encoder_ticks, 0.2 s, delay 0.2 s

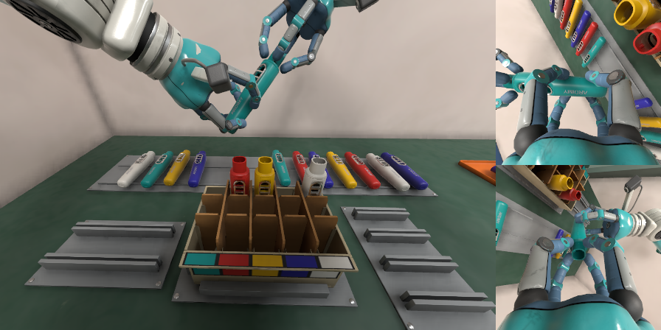R joints 88 32 -73 52 137 -89 -47, 511 -47 281, -42 57 -70, 22 82 53, 25, tips 0 -19 123, 18 0 123, 0 20 123, -19 0 123. L joints 92 49 -98 120 -150 35 -59, 465 15 207, 48 -61 -63, -83 -8 -56, 36, tips 0 23 122, 27 0 122, 0 -26 122, -24 0 122. Torso joints 440. Base. Head 0 34. Camera 166 0 298, 83 0 -56, 0 -100 0
3054,2407,1216,2645,3602,1037,1517,25,0,-19,123,18,0,123,0,20,123,-19,0,123,3091,2601,933,3413,346,2442,1372,36,0,23,122,27,0,122,0,-26,122,-24,0,122,440,0,0,2048,2049,2432

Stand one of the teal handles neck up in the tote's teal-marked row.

3051,2410,1217,2651,3602,1041,1518,3,0,-7,119,2,0,116,0,3,117,-2,0,116,3091,2601,933,3413,346,2442,1372,21,0,7,115,5,3,113,-1,-4,112,-3,3,113,440,0,0,2048,2049,2432
